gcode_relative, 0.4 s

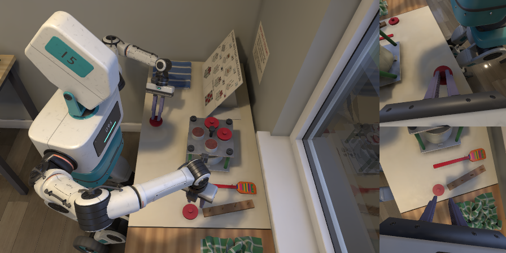R 514 -115 160, 2 10 -99, 98 -19 0, 37. L 213 303 60, 1 -57 -82, -100 -2 0, 18. Base. Camera 558 -571 1172, -12 61 -78, 97 25 5

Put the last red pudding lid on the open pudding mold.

T1 G91 G1 X-16.4 Y13.2 Z-83.9 A14.7 B-3.1 C-3.7 S36.9
T2 G91 G1 X57.0 Y-39.5 Z72.2 A0.0 B0.0 C13.4 S0.2
